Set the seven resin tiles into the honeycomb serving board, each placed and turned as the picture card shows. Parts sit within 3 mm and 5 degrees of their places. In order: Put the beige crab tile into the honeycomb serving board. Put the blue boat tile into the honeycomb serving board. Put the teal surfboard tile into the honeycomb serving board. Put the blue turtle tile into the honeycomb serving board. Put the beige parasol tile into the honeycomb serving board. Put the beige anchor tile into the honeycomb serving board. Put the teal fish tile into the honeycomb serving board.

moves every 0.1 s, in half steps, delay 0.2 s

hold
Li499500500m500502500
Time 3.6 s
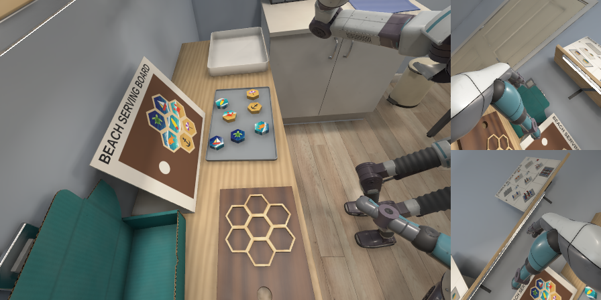C552 R523522427425497434435489575119t521486652i530630654m506630655e602612516 L532576264413505549550511586119t521513652i530370654m506370654e625687248

Li497500500m500524498
Li494500500m500554482
Li493500499m502567454
Lm503550448
Lm502522462
hold
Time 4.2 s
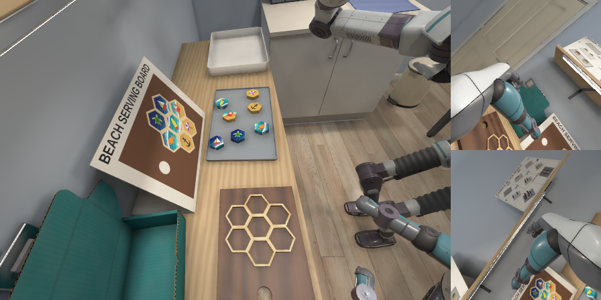C552 R523522427425497434435489575119t521486652i530630654m506630655e602612516 L532576264413505549550511586090t521514652i523373654m507434624e625687248

Lm500502492
Li499501500m500501494
L495502506498502499500t500497501i499504500
L488506516493506496500t500493501i500507500
L473514535481514493500t500490501i500507499
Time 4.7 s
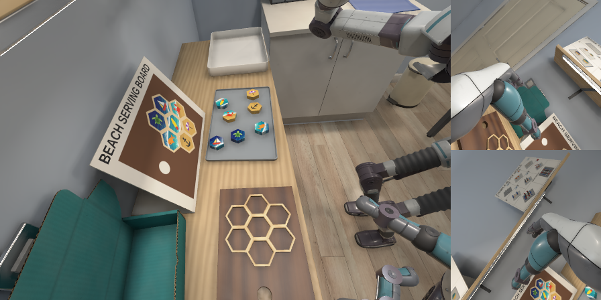C552 R523522427425497434435489575119t521486652i530630654m506630655e602612516 L532577264413506550550511586080t521513652i521379655m508446594e625687248

L459522558468522491500t500489501i500507499
L448528578457530490500t500490500i500507499
L443532594451538490500t500489500i500508500
L443534603445542491500t500489500i500510500
L448534605444544494500t500489500i500505500
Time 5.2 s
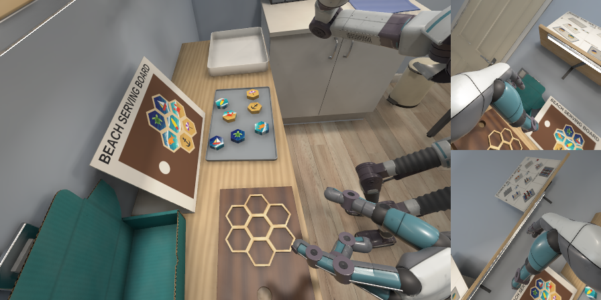C552 R523522427425497434435489575119t521486652i530630654m506630655e602612516 L523582278424525560565526572061t522499653i522389655m508446593e625682241

L454532605445544498500t500490500i500505500
L457532607446546501500t500497500i500505500
L461532606447548505500t500497500
L462532605450548507500t500501500i500501500
L466530604450550509500t500492500i501507500m500500498e429448508
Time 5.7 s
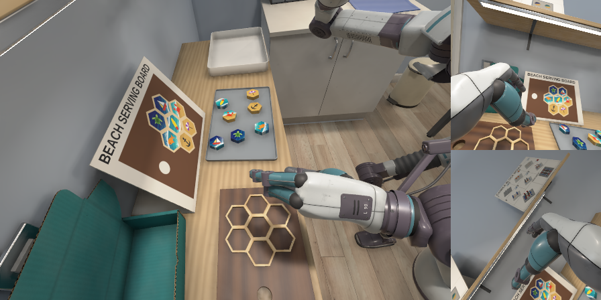C552 R524522427425497434435489575119t521486652i530630654m506630655e602612516 L512592305449558564584548524043t522486653i522399655m508446593e619664227

L471530605452550512500t500499500i500501500m500499500
L473530604454552514500t500499500i500502500
L475530604456552515500t500501500i499497500m500500501
L476530601460554518500
L478532601460556520500
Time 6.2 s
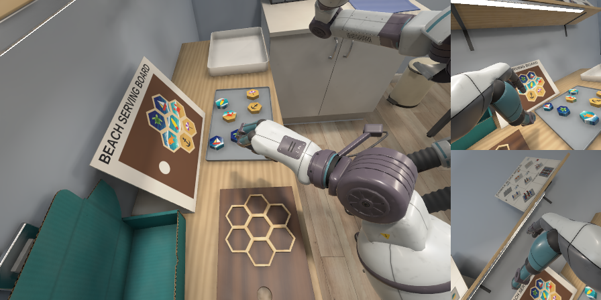C552 R523522427425497434435489575119t521486652i530630654m506630655e602612516 L505602330468580551577553466039t522483653i522403655m508445593e601650229

L480532600463556522500
L481532597463556522500
L480532596465558523500
L480532596468558524500
L480534594472558525500
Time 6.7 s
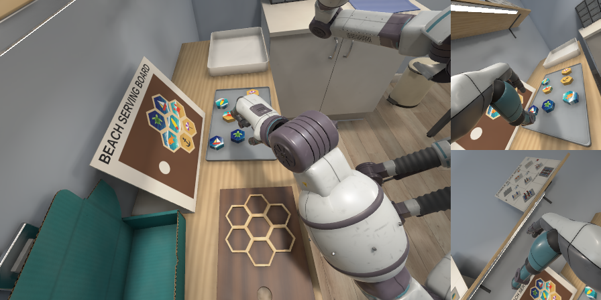C552 R523522427425497434435489575119t521486652i530630654m506630655e602612516 L499610354474590535540543419039t522483653i521401655m508446593e581643244

L479536592474558524500
L478536588476560526500
L478536588477560528500
L476538587479560527500
L471538586481562529500
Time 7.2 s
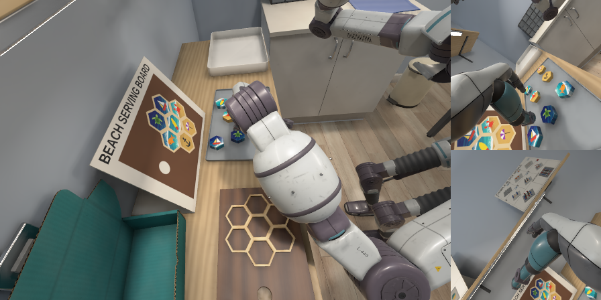C552 R523522427425497434435489575119t521486652i530630654m506630655e602612516 L494620377470591529484525404039t522483653i521401655m508446593e565637266

L472536579487558527500
L473532571490552524500
L477522551493538519500
L484514532496524514500
L492506515498512507500
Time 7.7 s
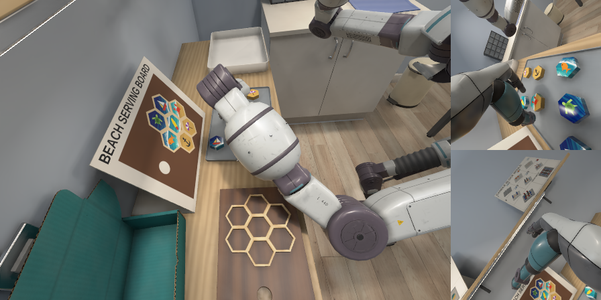C552 R523522427425497434435489575119t521486652i530630654m506630655e602612516 L487628397465587534436505423039t522483653i521401655m508446593e555631289

L496504507499506504500
L499502502499502502500
hold
L500500500
hold
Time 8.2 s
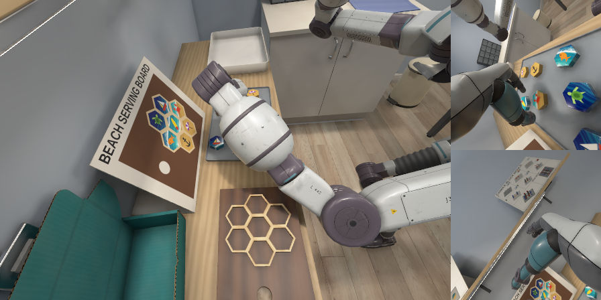C552 R523522427425497434435489575119t521486652i530630654m506630655e602612517 L485630401464586536429500429039t522483653i521401655m508446593e554629296

hold
L500502500
L504510499
L509520495
L509530495
L507534496
L504534499
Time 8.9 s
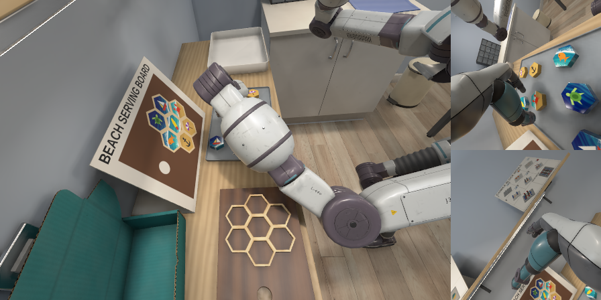C552 R523522427425497434435489575119t521486652i530630654m506630655e602612517 L486633400464586536429500429039t522483653i521401655m508446593e555631294

L502528499t500498500i500502500
L500518500t500494500i500505500
L500512500t500491500i501509500
Lt500495500i501505500
Lt500496500i501505500
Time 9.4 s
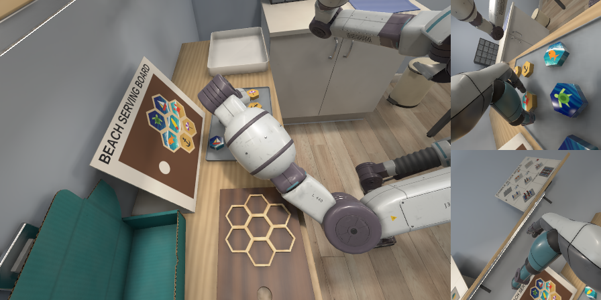C552 R523522427425497434435489575119t521486652i530630654m506630655e602612517 L487639400464586536429500429035t522480654i521404655m508446593e556635293

Lt500500499i500502500
Lt500497499i500505499m500500499
Lt500493499i500508499m501500496
Lt501491499i501509499
Lm500500496
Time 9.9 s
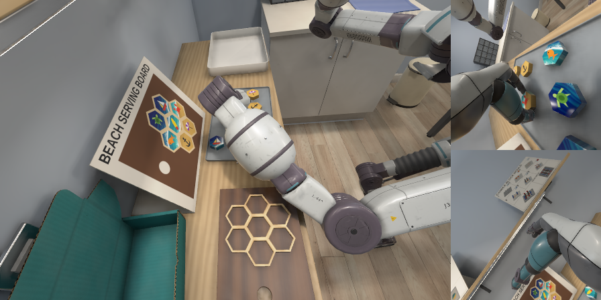C552 R523522427425497434435489575119t521486652i530630654m506630655e602612517 L487640400464586536429500429029t522476653i522408655m508446593e556635293

L500492500t500490499i501510499m500500496
L500480500m500500496
L503460495500496500500i501510498m500500496e493476492
L506442484500490500500e494472479
L510438457500476500500t501490498m500500496e504482451
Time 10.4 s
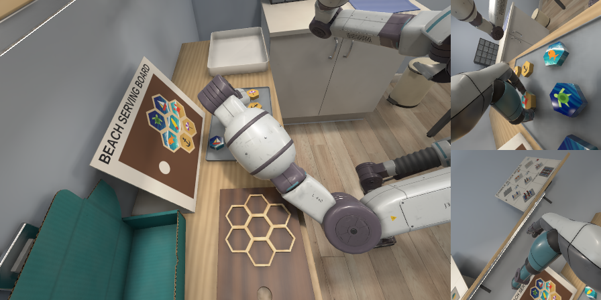C552 R523522427425497434435489575119t521486652i530630654m506630655e602612517 L487637400464586536430500429027t521475653i522410655m509446586e555633293

L519452430500460500500e520502419
L525468403502444499500m500500496e536514389
L529480387502434499500
L530486378502428499500m500499498
L530492378502428499500
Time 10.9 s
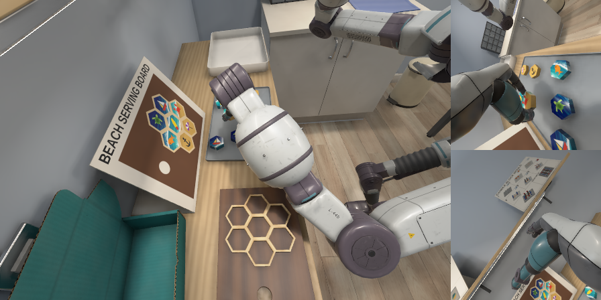C552 R523522427425497434435489575119t521486652i530630654m506630655e602612517 L491626383454586522456500410027t521475653i522410655m509446580e561633272

L529494379500428500500
L526498377500426500500
L526496377500426500500
L526498377500426500500
L524500376500426500500
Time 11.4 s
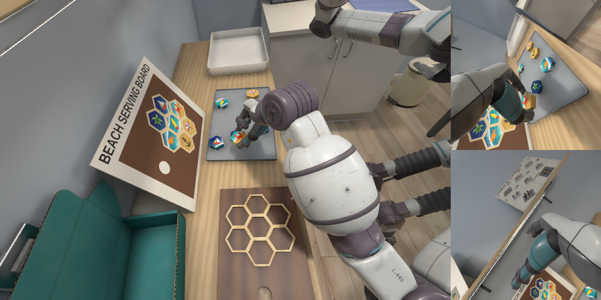C552 R524522427425497434435489575119t521486652i530630654m506630655e602612517 L497624354449586494513500401027t522475653i522410655m509445579e573634250

L522504377498424499500
L519506382498428499500
L517508395498436499500
L513512417498450499500
L509514447498466499500
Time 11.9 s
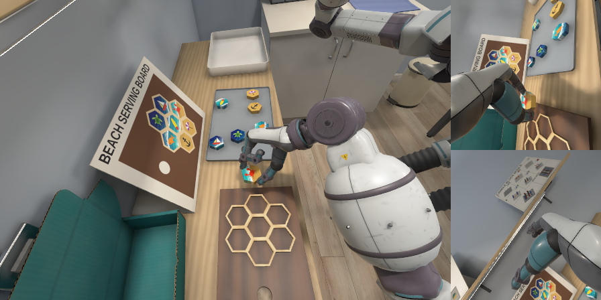C552 R524522427425497434435489575119t521486652i530630654m506630655e602612517 L504624322463586465570501429027t521475653i522410655m509445579e585632234

L504514472498482499500
L500510487498492499500
L500506494498496499500
hold
hold
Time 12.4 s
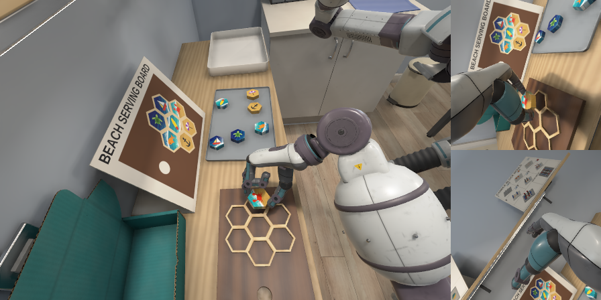C552 R523522427425497434435489575119t521486652i530630654m506630655e602612517 L506627308474586455587500450027t521475653i522410655m509445579e589633230

hold
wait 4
L497514505
L494528508
L494534508
L495528504e507506496
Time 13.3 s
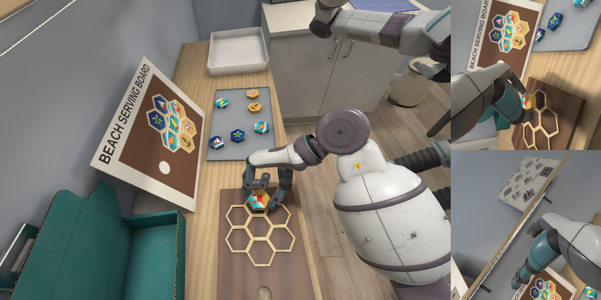C552 R524522427425497434435489575119t521486652i530630654m506630655e602612517 L506629308475586455587500451027t521475653i522410655m509445579e589634231

L498520501
L500514500501502502500
L501512502
L500510500
L500508500
